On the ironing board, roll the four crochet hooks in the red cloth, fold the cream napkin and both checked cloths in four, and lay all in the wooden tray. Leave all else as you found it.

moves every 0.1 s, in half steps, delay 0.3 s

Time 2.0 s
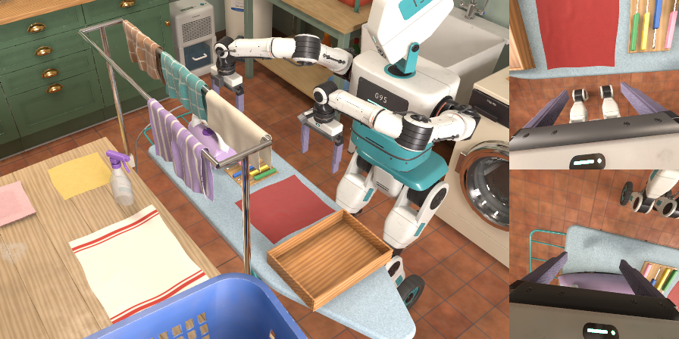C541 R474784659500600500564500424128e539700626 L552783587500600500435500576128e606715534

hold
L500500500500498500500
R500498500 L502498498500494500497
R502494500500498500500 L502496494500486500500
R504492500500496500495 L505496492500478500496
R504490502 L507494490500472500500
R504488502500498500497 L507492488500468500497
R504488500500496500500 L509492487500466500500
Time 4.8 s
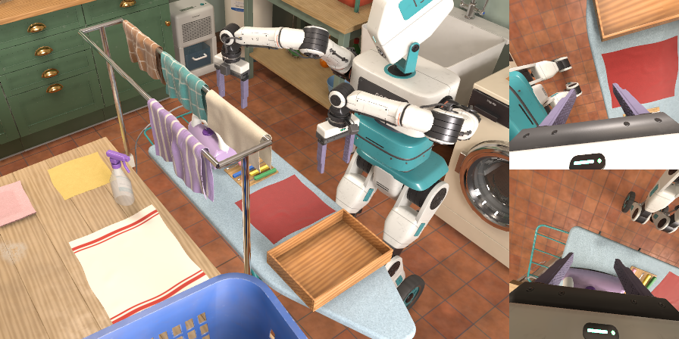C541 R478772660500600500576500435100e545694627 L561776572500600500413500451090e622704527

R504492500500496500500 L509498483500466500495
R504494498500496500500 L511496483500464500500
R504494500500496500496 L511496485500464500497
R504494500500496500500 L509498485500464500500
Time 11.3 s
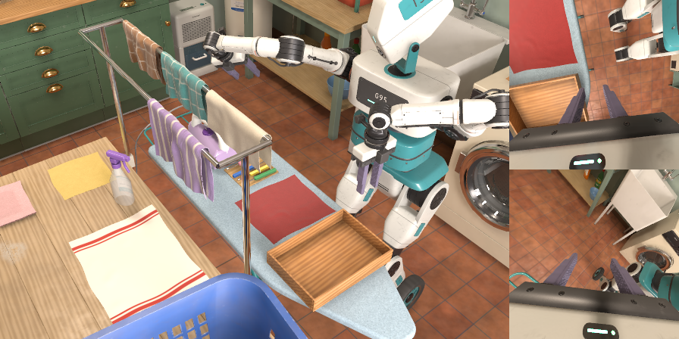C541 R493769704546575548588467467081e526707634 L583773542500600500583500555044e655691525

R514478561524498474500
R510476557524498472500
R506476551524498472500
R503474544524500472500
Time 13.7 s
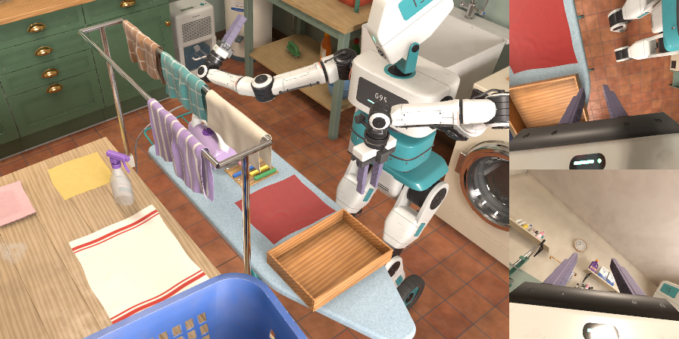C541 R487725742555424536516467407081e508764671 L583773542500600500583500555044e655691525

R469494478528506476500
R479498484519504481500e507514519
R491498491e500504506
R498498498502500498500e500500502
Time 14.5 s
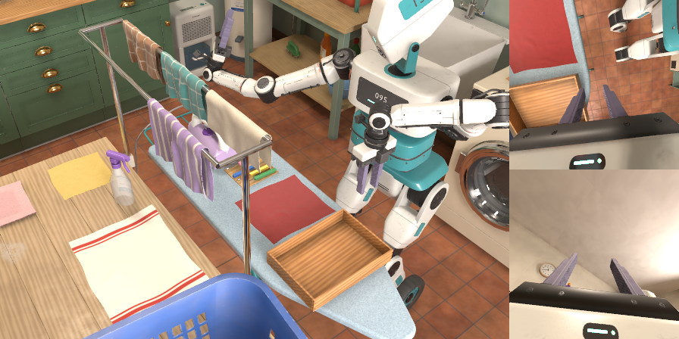C541 R476720734532406507503494400081e511773682 L583773542500600500583500555044e655691525

R475514480523504484500
R470520476528504478500
R468522472530506478500e525526548
R466526470530506478500e522522554
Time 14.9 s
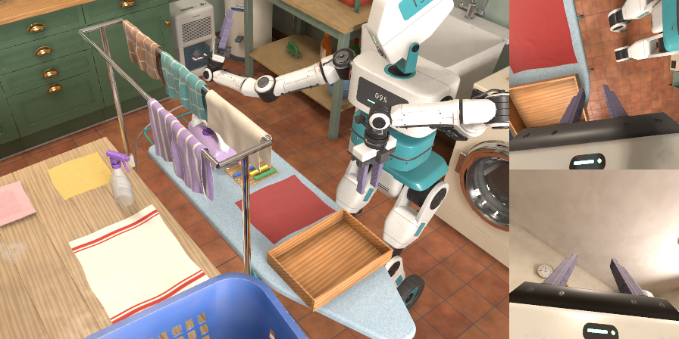C541 R475721734531405503501498400081e511773684 L583773542500600500583500555044e655691525

R466530472530506478500e519512549
R466528472530506478500
R466524470532504478500
R468520470531504480500
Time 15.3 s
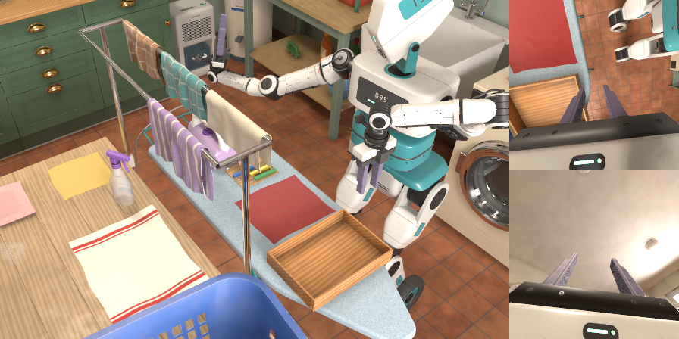C541 R469725728516403483499517401081e516779695 L583773542500600500583500555044e655691525

R468516472529508482500
R472508472525514494500
R478502472521518510500
R486502475517518515500
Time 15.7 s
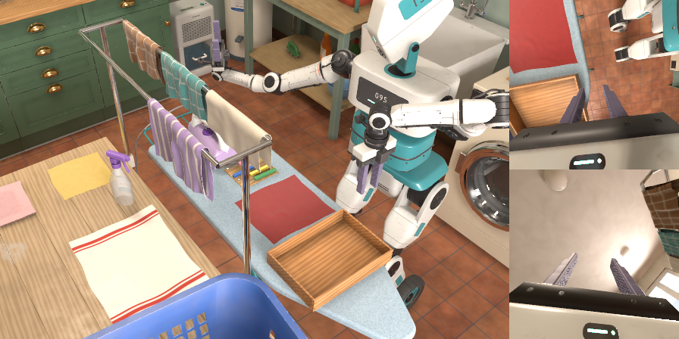C541 R460731721498409458500542409081e520779703 L583773542500600500583500555044e655691525

R491500479515516513500
R491500479513514511500e500472524
R492500475515518513500e499478520
R488504469517522515500e497486508
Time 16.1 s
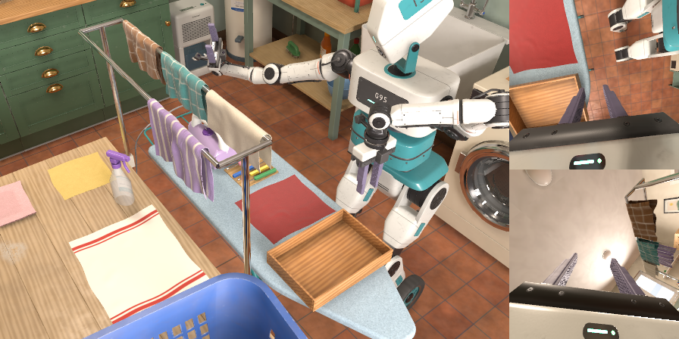C541 R456733715494417444488556418081e519772710 L583773542500600500583500555044e655691525

R489502461521522520500e504510498
R493502455521522520500e511538491
R495500452521524520500
R497498452521524520500
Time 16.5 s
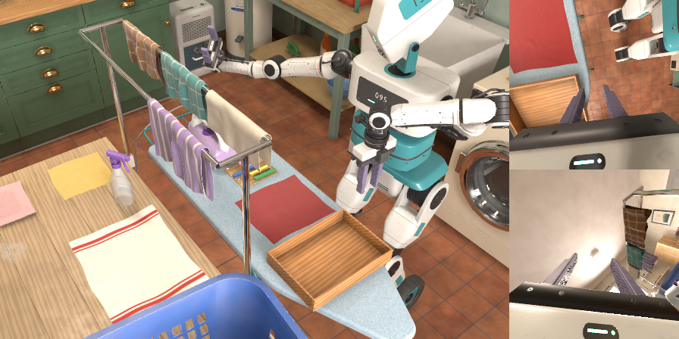C541 R453733709494424435471563428081e519767714 L583773542500600500583500555044e655690525

R500500448521522520500
R502498446519524519500
R504496444519524519500
R508494442521524520500
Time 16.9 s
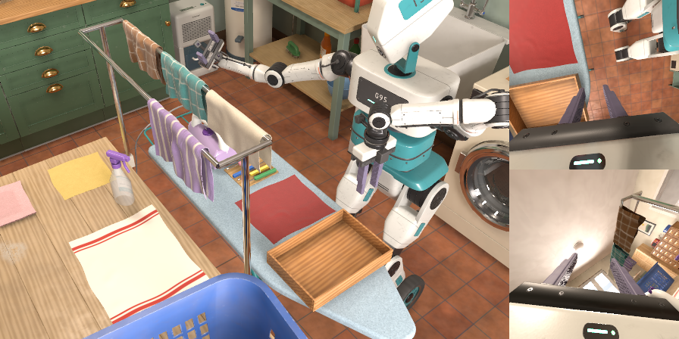C541 R452733699493435425449567446081e522776712 L583773542500600500583500555044e655691525

R510494439521522520500
R511494437521522520500e518536477
R513490435521524520500
R515488433521524520500
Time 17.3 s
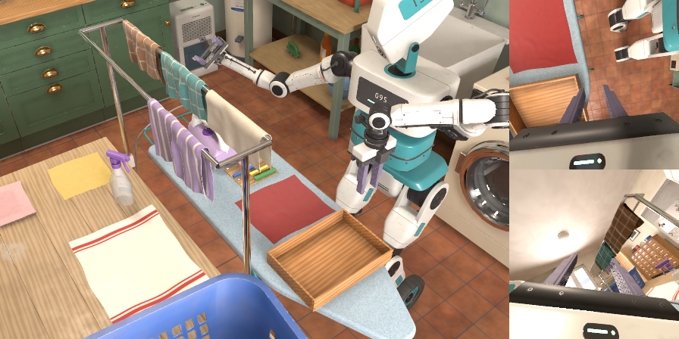C541 R453732686487446417431565468081e527786709 L583773542500600500583500555044e655691525

R517488431521522520500
R517488429519522521500
R519486427519522521500
R521484425521522520500
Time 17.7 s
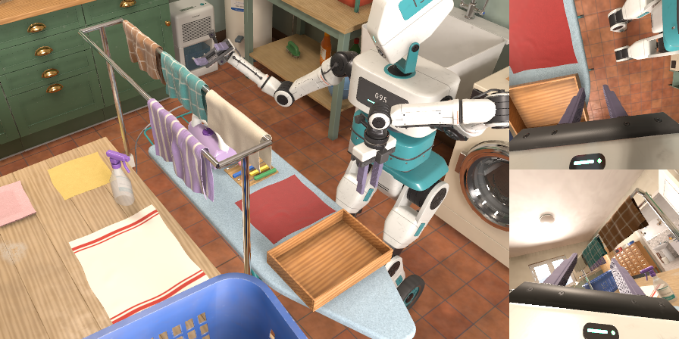C541 R456730671479457412418557492081e532794704 L583773542500600500583500555044e655691525

R525480424521522520500
R526478422521522520500e511512493
R528476422521522520500e504506494
R528476420521522520500
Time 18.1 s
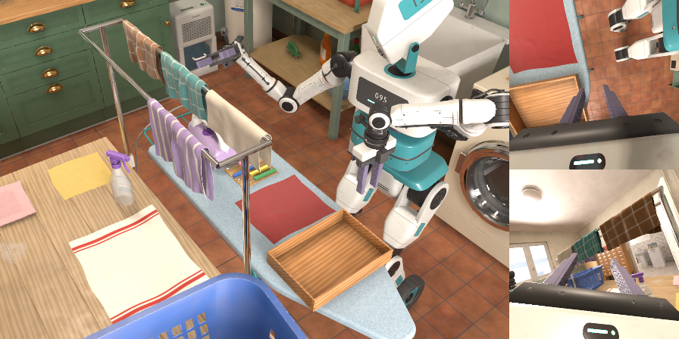C541 R460727655469467411411542515081e536799702 L583773542500600500583500555044e655691525

R530474418521524520500
R532470418521524520500
R530470422519520519500e470476500
R527472430517518517500e463474487
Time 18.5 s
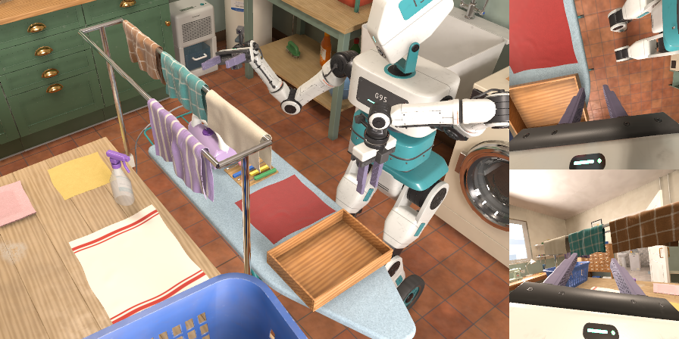C541 R466722637458476413410525537081e537800702 L583773542500600500583500555044e655691525

R522478447513514513500
R514486467507510509500
R505494484
hold
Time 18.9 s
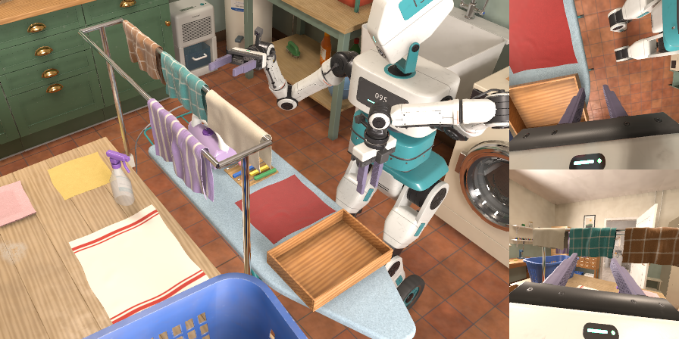C541 R473715619447482417416505553081e531794702 L583773542500600500583500555044e655691525

R500500500
hold
hold
B505500500
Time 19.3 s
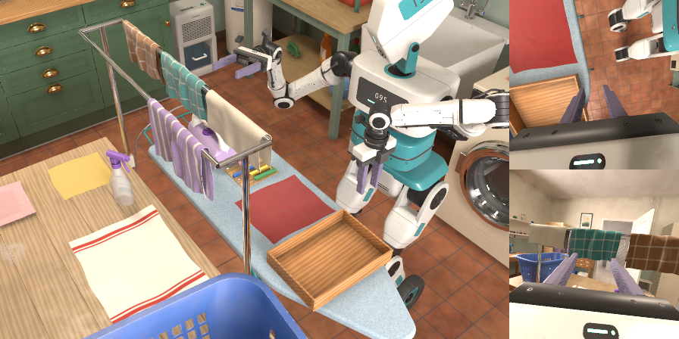C541 R475713615444482419418500557081e528792700 L583773542500600500583500555044e655691525

B517500500
R496502498 B529500500
R494504496502500500500 B532500501
B523500501
hold
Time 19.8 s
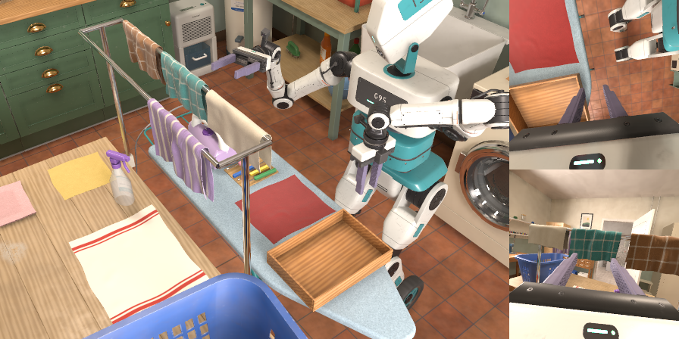C541 R473713614444482419418500557081e525792698 L581773541499600500583501555044e653691523

hold
hold
hold
hold
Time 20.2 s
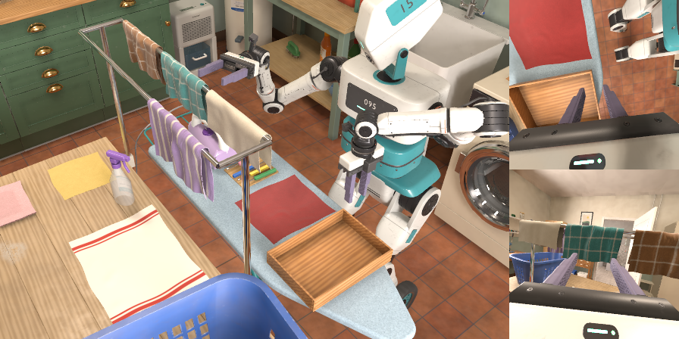C541 R464713606444483419418500557081e518792691 L573774533500600500583500555044e645691517

hold
R502504498502500498500
R504512494506500494500
R509522491515500491500
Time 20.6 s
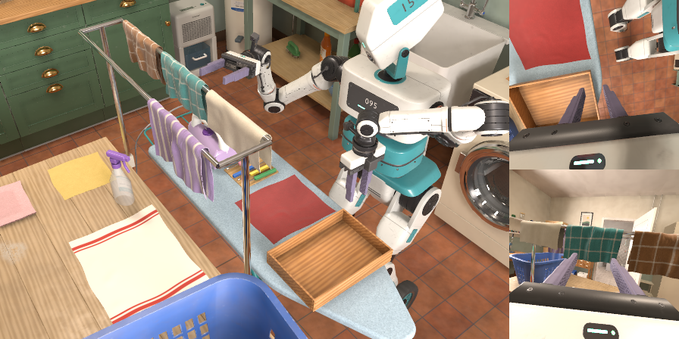C541 R465713607444482419418500557081e518792692 L574773534500600500583500555044e646691517

R511532487521502485500
R515540483525502482500
R517546483527502480500
R519548483528502478500
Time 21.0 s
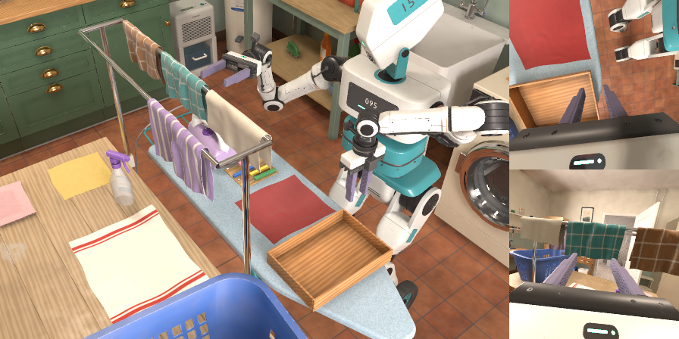C541 R467716605443489418418500557081e517790693 L574773534500600500583500555044e646691517

R519550485528502478500
R521550485530502478500
R521550487530502478500
R521550487530500478500
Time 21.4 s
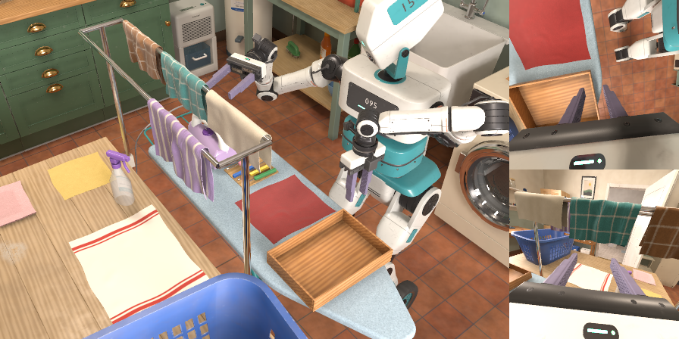C541 R470726602442514420419500559081e510779696 L574773534500600500583500555044e646691517

R521550489530500478500
R523550490528502478500
R523550490528502478500
R525548490528504478500e479470456
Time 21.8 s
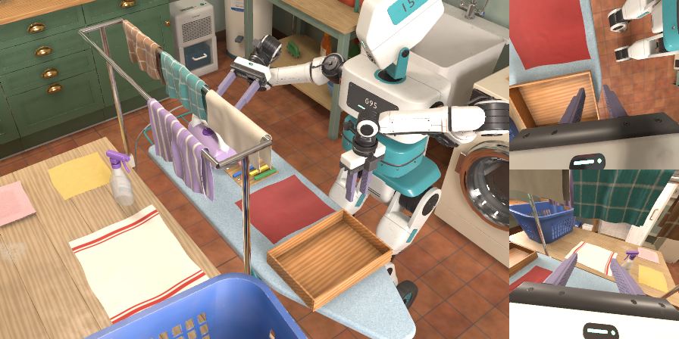C541 R475737599445541427420500560081e504768695 L574773534500600500583500555044e646691517

R525548492526508478500e482466465
R527548492524510476500e484466465
R526546494524512476500e487466463
R528544494524514476500e489468461
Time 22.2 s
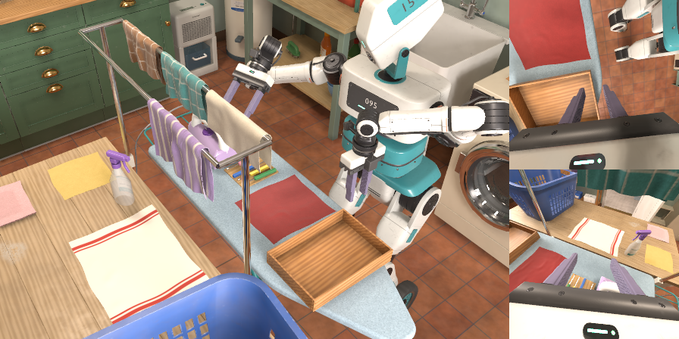C541 R480748597453564440422501562081e499761685 L574773534500600500583500555044e646691517

R530544494522514475500e490476465
R530546496522512475500e495480464
R530548496524512476500e494484468
R528550498522514477500e496484472
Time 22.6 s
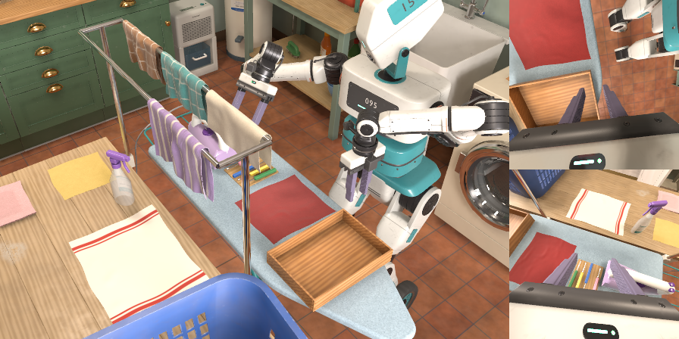C541 R486758595461582458428502570081e496753677 L574773534500600500583500555044e646690517

R526554500522512475500e498488476
R524558500522510475500e500486478
R522562500522510475500e499484486
R520566501520506475500e498486496
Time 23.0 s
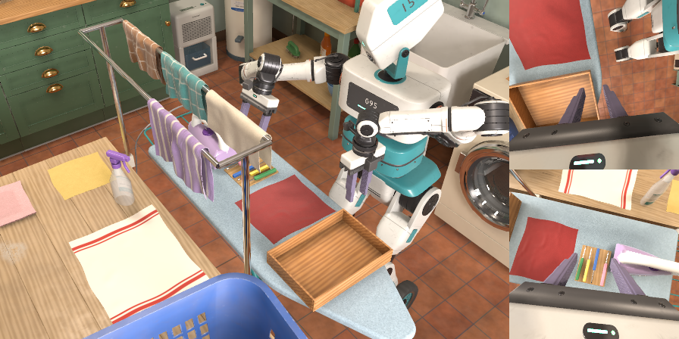C541 R492769595474594477437502577081e495749670 L574774534500600500583500555044e646691517

R514564503516502479500e500494500 Le500502500
R508548503509500485500e500498502
R506530500505498490500e500494502
R502516500
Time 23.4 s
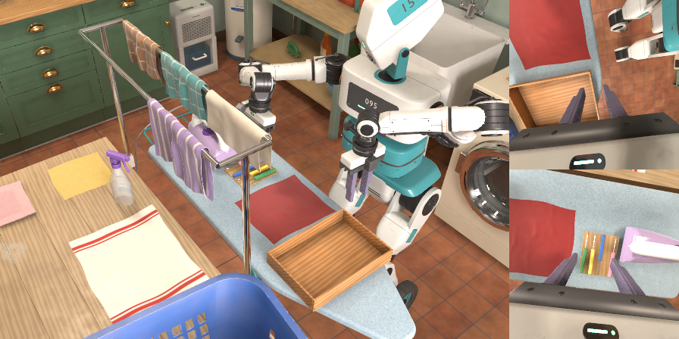C541 R497781595489599493442500582081e495746667 L574773534500600500583500555044e646691517

hold
R502500500500500500500
hold
hold
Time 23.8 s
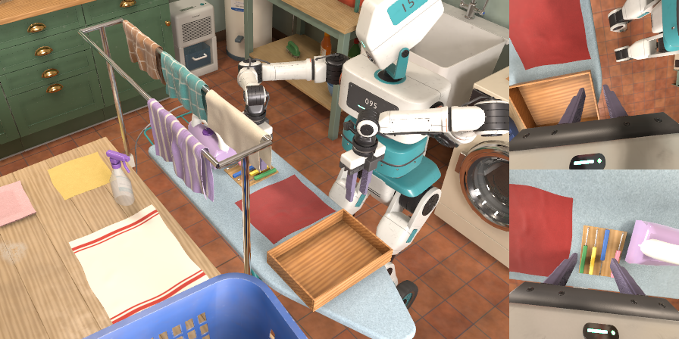C541 R499791595500600500442500581081e495745667 L574773534500600500583500555044e646691517

R498502500
R498506498e500496504
R498508498e500494504
R498508498e500496502
R498510498e500496502
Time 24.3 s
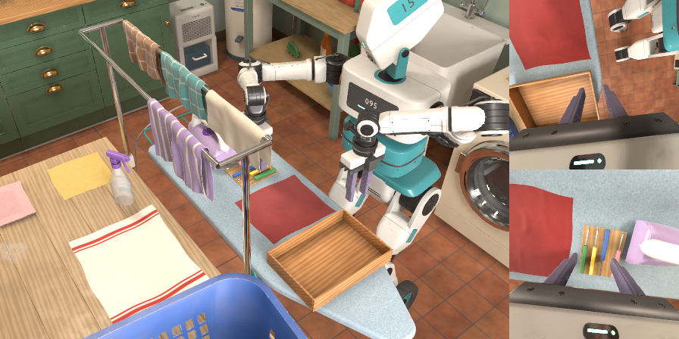C541 R499791595500600500442500581081e495746667 L574773534500600500583500555044e646691517

R498512496e500498502
R498510498
R498510498
R498512498
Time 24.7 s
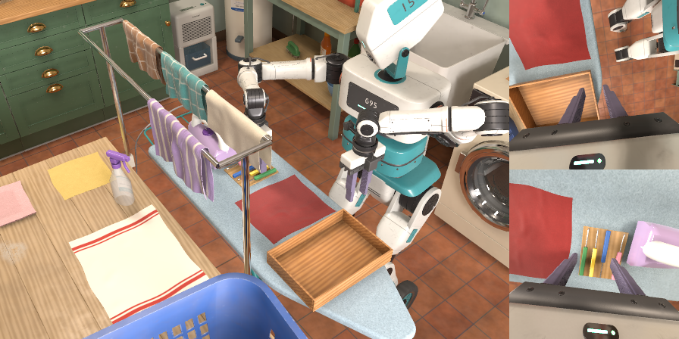C541 R498794594500600500442500581081e495744667 L574773534500600500583500555044e646691517

R498512498
R498512498
R498510498
R500510500
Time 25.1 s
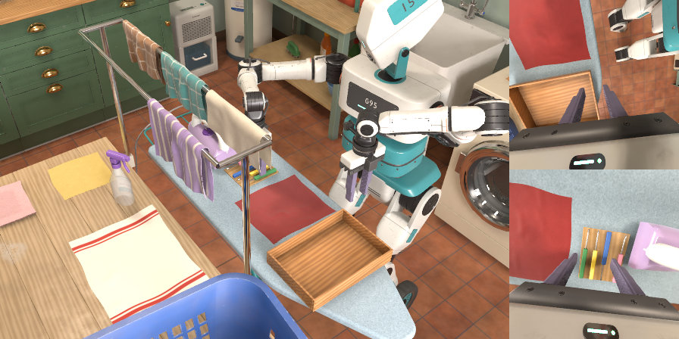C541 R498796594500600500442500581081e495745667 L574773534500600500583500555044e646691517

R500512500
R500512500
R498510500
R498510500
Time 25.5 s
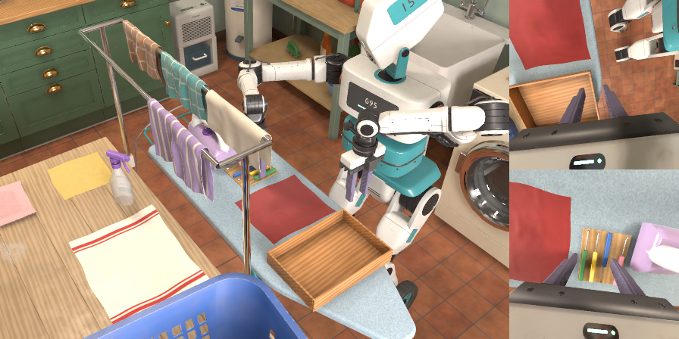C541 R498798594500600500442500581081e495746667 L574773534500600500583500555044e646691517

R500512500
R500512498
R500510500
R500508500
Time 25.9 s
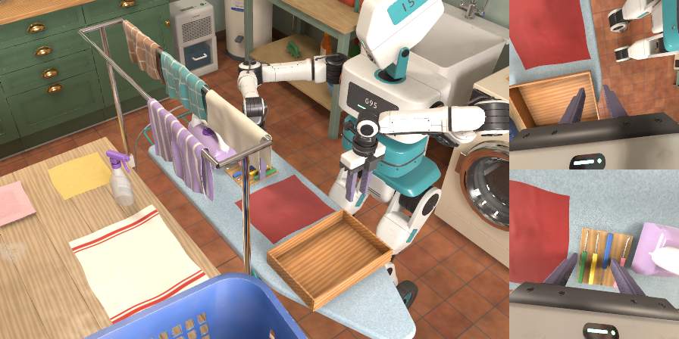C541 R497801594500600500442500581081e495747667 L574773534500600500583500555044e646691517

R500506500
hold
hold
R500500500
